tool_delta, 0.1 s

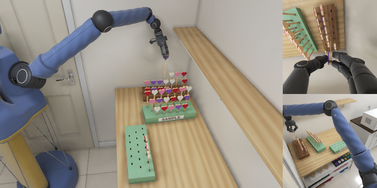R 192 733 1451, 35 94 -4, 14 -1 99, 7, tips 0 -15 177, 15 14 178, -15 15 178. Base. Camera 1119, 0 61 79, 100 0 0

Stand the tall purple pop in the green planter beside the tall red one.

R497459466506500514493t500508496i500493498m500494498 B500500500
